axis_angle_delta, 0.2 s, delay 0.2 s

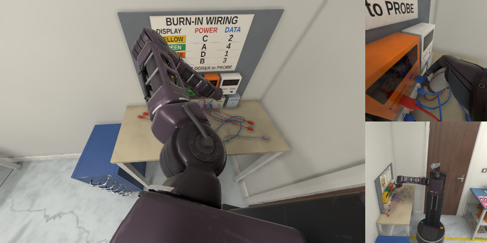R 9 -660 143, 19 -55 -82, -95 -30 -2, 3, tips 8 28 104, 13 49 106, 6 38 53, -9 36 47, -18 35 43. Base. Head -78 52. Camera 63 -73 609, 13 -60 -79, -98 -21 0

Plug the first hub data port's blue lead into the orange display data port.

position: 0.8 -1.0 -0.1; rotation: -0.51 -0.22 0.83 0.7; gripper: 0.0; thumb: 0.8 3.1 -1.5; index: 0.7 -3.2 -1.8; middle: 0.0 -0.1 0.0; ring: 0.0 -0.1 0.0; little: 0.0 0.0 0.0
base: 0.0 0.0 0.0
